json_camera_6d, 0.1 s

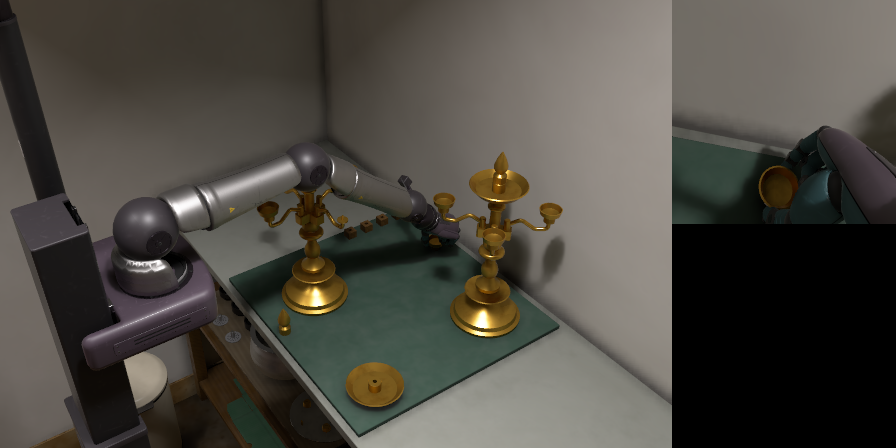R 263 42 2002, -8 57 82, 95 -20 23, 25, tips 15 18 125, 15 73 125, 6 44 65, -10 41 59, -21 40 54. Base. Camera 1258, -3 -81 -59
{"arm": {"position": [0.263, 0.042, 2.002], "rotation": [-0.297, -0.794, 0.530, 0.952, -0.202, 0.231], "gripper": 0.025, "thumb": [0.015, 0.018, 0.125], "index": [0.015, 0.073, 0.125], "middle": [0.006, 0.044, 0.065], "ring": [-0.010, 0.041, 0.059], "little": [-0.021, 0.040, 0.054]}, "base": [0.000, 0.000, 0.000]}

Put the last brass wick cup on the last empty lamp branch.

{"arm": {"position": [0.263, 0.041, 2.000], "rotation": [-0.297, -0.795, 0.530, 0.952, -0.202, 0.231], "gripper": 0.010, "thumb": [0.015, 0.027, 0.123], "index": [0.016, 0.065, 0.124], "middle": [0.006, 0.045, 0.065], "ring": [-0.011, 0.042, 0.058], "little": [-0.021, 0.041, 0.052]}, "base": [0.000, 0.000, 0.000]}
